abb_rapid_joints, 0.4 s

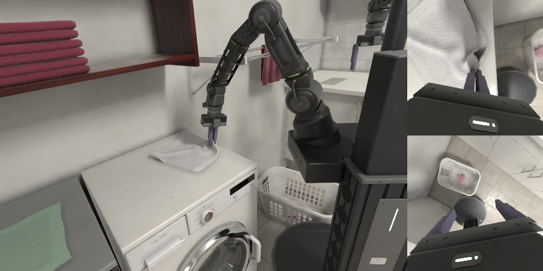R joints 91 -28 85 101 8 79 -8, 434 -197 1144, 0 0 -100, 0 -100 0, 110. L joints 60 1 -7 127 -29 30 -20, 173 567 889, -7 15 -99, 39 -91 -16, 6. Torso joints 580. Camera -745 458 1377, 89 14 -43, 11 -99 -10
T_ROB_R: MoveAbsJ [91.2,-28.3,85.0,101.1,8.4,79.2,-7.7], vmax, fine, tool0;
T_ROB_R: g_MoveTo 110.0;
T_ROB_L: MoveAbsJ [59.9,0.8,-6.9,126.8,-29.3,30.4,-20.0], vmax, fine, tool0;
T_ROB_L: g_MoveTo 6.0;
Set_torso [580.2];

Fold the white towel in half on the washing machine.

T_ROB_L: MoveAbsJ [61.0,3.5,-7.4,125.1,-21.7,30.3,-27.2], vmax, fine, tool0;
T_ROB_L: g_MoveTo 16.0;
